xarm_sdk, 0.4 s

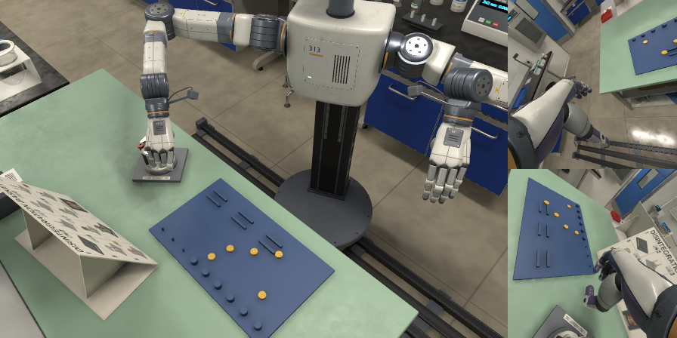R 520 -354 146, 8 -2 -100, 86 51 6, 17, tips 17 24 107, 17 69 108, 6 43 74, -10 40 66, -22 40 59. L 448 330 258, 0 0 -100, -100 0 0, 96, tips 15 12 123, 21 -105 124, 4 -107 125, -13 -106 122, -28 -105 102. Base. Camera 1176 218 1008, -61 -29 -74, -37 93 -6
right.set_servo_cartesian([520.2, -354.3, 145.7, 176.4, 3.2, 120.3])
right.set_gripper_position(149)
right.move_thumb(16.9, 24.3, 106.7)
right.move_index(17.0, 68.9, 107.9)
right.move_middle(6.3, 43.4, 74.3)
right.move_ring(-9.8, 40.2, 65.6)
right.move_little(-21.8, 39.6, 59.0)
left.set_servo_cartesian([447.6, 329.9, 257.9, 180.0, 0.2, -90.0])
left.set_gripper_position(850)
left.move_thumb(14.8, 12.2, 123.0)
left.move_index(20.8, -105.3, 123.7)
left.move_middle(3.6, -106.6, 125.1)
left.move_ring(-12.9, -106.4, 121.5)
left.move_little(-27.7, -104.7, 102.0)
base.move(0.0, 0.0, 0.0)

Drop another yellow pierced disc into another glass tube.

right.set_servo_cartesian([568.1, -240.9, 114.3, 176.1, 5.8, 116.1])
right.set_gripper_position(148)
right.move_thumb(16.8, 24.3, 106.7)
right.move_index(16.9, 68.4, 107.8)
right.move_middle(6.3, 43.3, 74.3)
right.move_ring(-9.8, 40.0, 65.3)
right.move_little(-20.8, 38.6, 60.0)
left.set_servo_cartesian([447.7, 329.9, 257.6, 180.0, 0.1, -90.0])
left.move_thumb(14.8, 12.2, 123.3)
left.move_middle(3.7, -107.2, 125.1)
left.move_ring(-12.9, -105.9, 121.4)
left.move_little(-27.7, -104.9, 102.1)
